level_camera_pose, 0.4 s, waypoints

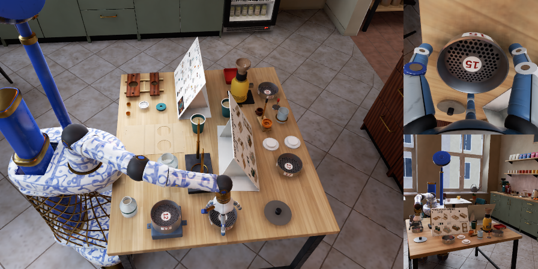R 129 1314 647, 8 100 -2, 6 2 100, 142, tips 0 -82 146, 71 41 147, -71 41 147. Base. Camera 2106, 2 76 65, 100 -2 0
R532828412508600498506502600142t500500500i500500500m500500500 B500500500

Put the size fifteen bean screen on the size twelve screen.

R532828412508600498506502600118t500515500i486492500m514492499
